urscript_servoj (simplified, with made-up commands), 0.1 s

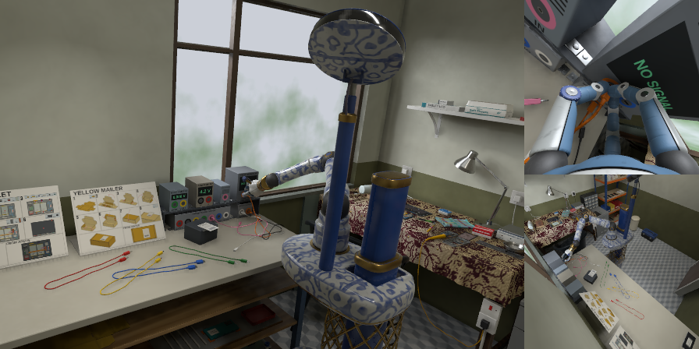R joints 49 68 59 94 35 -27 -17, 765 -88 152, 85 2 -53, 21 -93 30, 2, tips 0 -12 146, 2 1 141, -9 9 145. Torso joints 528. Base. Camera -876 1146 818, 75 -61 -26, -61 -79 9
servoj([0.8527, 1.1921, 1.0303, 1.6393, 0.6172, -0.4693, -0.2933])
rq_move(252)
set_thumb([0.000, -0.012, 0.146])
set_index([0.002, 0.001, 0.141])
set_middle([-0.009, 0.009, 0.145])
set_torso([0.528])
set_base([0.000, 0.000, 0.0000])

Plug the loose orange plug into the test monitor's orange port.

servoj([0.8393, 1.1984, 1.0233, 1.6159, 0.6222, -0.4609, -0.2988])
rq_move(255)
set_thumb([-0.001, 0.005, 0.136])
set_index([-0.005, -0.003, 0.137])
set_middle([0.010, -0.009, 0.129])
set_base([0.000, 0.000, 0.0001])
